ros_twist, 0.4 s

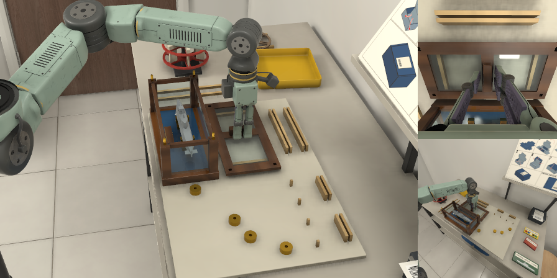R 758 153 46, 0 0 -100, -2 -100 0, 29. Base. Camera 458 -913 891, 16 76 -62, 98 -20 0

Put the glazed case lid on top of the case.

twist: {linear: {x: 0.000, y: 0.000, z: -0.001}, angular: {x: 0.00, y: 0.00, z: 0.00}}
gripper: {position: 0.000}
cmd_vel: {linear: {x: 0.000, y: 0.000}, angular: {z: 0.000}}
